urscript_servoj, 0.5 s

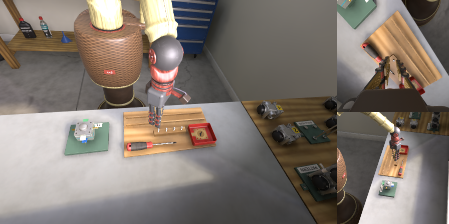R joints -22 28 27 84 -1 40 145, 604 234 114, 0 -1 -100, -84 54 -1, 20. Torso joints 263. Camera 952 172 601, -61 17 -77, 12 98 13
servoj([-0.3883, 0.4940, 0.4759, 1.4683, -0.0131, 0.6966, 2.5357])
rq_move(217)
set_torso([0.263])

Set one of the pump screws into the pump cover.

servoj([-0.3957, 0.5485, 0.4996, 1.4445, -0.0049, 0.6381, 2.5981])
